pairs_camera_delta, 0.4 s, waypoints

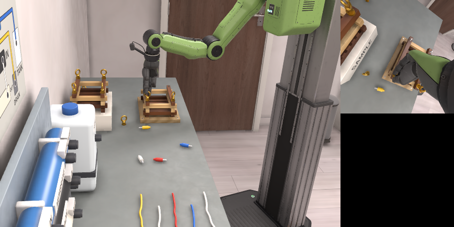R -100 -93 1697, -5 99 -16, -4 16 99, 5, tips 15 36 125, 22 56 126, 4 57 128, -10 40 66. Base. Camera 784, 5 -90 -43

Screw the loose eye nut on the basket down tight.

position x=+4 y=+2 z=+0 rotation rx=-4.5 ry=+40.8 rz=+19.4 grip=-5 thumb thumb_x=-2 thumb_y=+17 thumb_z=-8 index index_x=-1 index_y=-7 index_z=-2 middle middle_x=+1 middle_y=-10 middle_z=-4 ring ring_x=+0 ring_y=+0 ring_z=+0 | base forward=+0 left=+0 turn_left=+0.0
